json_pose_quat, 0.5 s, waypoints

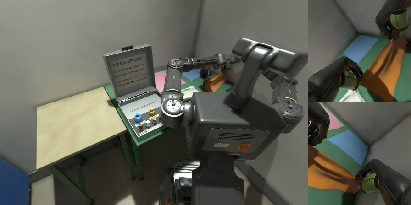R 669 -216 886, 3 -3 -100, 83 56 1, 0, tips 16 41 123, 21 56 125, 4 57 124, -12 52 122, -28 53 109. L 567 -61 887, 0 0 -100, -96 -27 0, 0, tips 15 -44 122, 21 -58 124, 4 -56 124, -12 -54 121, -28 -57 109. Base. Camera -380 262 1497, 73 5 -68, 7 -100 -1
{"right": {"position": [0.669, -0.216, 0.886], "rotation": [0.021, 0.468, 0.883, -0.008], "gripper": 0.000, "thumb": [0.016, 0.041, 0.123], "index": [0.021, 0.056, 0.125], "middle": [0.004, 0.057, 0.124], "ring": [-0.012, 0.052, 0.122], "little": [-0.028, 0.053, 0.109]}, "left": {"position": [0.567, -0.061, 0.887], "rotation": [0.003, -0.797, 0.604, 0.000], "gripper": 0.000, "thumb": [0.015, -0.044, 0.122], "index": [0.021, -0.058, 0.124], "middle": [0.004, -0.056, 0.124], "ring": [-0.012, -0.054, 0.121], "little": [-0.028, -0.057, 0.109]}, "base": [0.000, 0.000, 0.000]}

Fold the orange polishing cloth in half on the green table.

{"right": {"position": [0.695, -0.199, 0.861], "rotation": [0.023, 0.469, 0.883, -0.008], "thumb": [0.016, 0.047, 0.121], "index": [0.021, 0.050, 0.123], "middle": [0.004, 0.055, 0.124], "ring": [-0.012, 0.053, 0.122]}, "left": {"position": [0.592, -0.045, 0.862], "rotation": [0.003, -0.794, 0.608, -0.002], "thumb": [0.016, -0.047, 0.121], "index": [0.020, -0.056, 0.124], "ring": [-0.012, -0.055, 0.121], "little": [-0.028, -0.058, 0.109]}}
